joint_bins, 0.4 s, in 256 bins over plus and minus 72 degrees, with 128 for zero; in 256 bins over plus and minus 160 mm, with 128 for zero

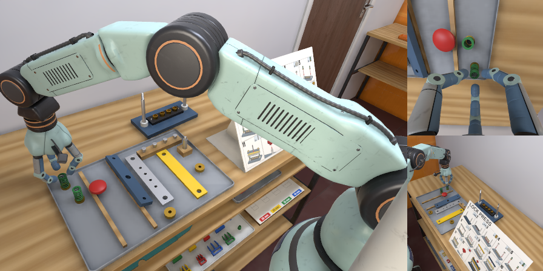R joints -35 59 54 -3 63 -28, 542 386 67, 0 0 -100, 44 90 0, 29, tips 0 -23 146, 19 11 147, -19 11 147. Torso joints 309. Base. Camera -29 428 612, 57 -52 -64, -61 -79 9

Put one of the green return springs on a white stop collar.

128 133 128 128 123 127 53 128 128 128 128 128 128 128 128 128 128 128 128 128
